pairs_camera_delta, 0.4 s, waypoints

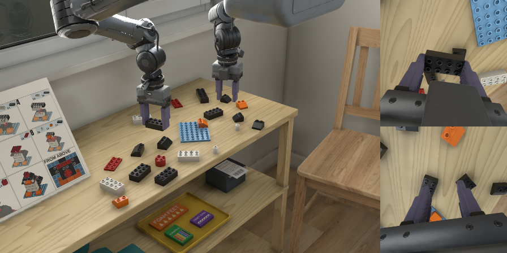R 128 -104 1572, 3 89 46, 93 15 -34, 46. L -108 -13 1423, 3 89 46, 89 19 -42, 62. Base. Camera 719, -3 -88 -47

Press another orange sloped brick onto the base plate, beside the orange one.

R: position x=+54 y=-20 z=+50 rotation rx=-1.1 ry=-34.7 rz=-18.3 | L: position x=+89 y=-21 z=+36 rotation rx=+1.1 ry=+38.2 rz=+19.9 grip=-10 | base forward=+0 left=+0 turn_left=+0.0
